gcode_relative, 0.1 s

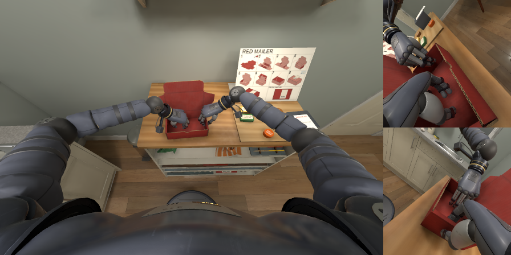R 510 -79 920, -8 14 -99, -11 98 15, 3, tips 14 37 123, 17 55 124, 4 55 123, -10 44 57, -22 40 53. L 509 66 902, 17 10 -98, -9 99 8, 27, tips 15 -26 125, 24 -69 126, 6 -68 125, -10 -40 66, -22 -39 60. Base. Head 0 57. Camera 114 -1 1496, 55 0 -84, 0 -100 0

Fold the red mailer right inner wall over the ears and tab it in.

T1 G91 G1 X-0.1 Y-0.5 Z-3.3 A0.0 B0.0 C0.0 S0.0
T2 G91 G1 X0.0 Y0.0 Z0.0 A0.0 B0.0 C0.0 S26.8
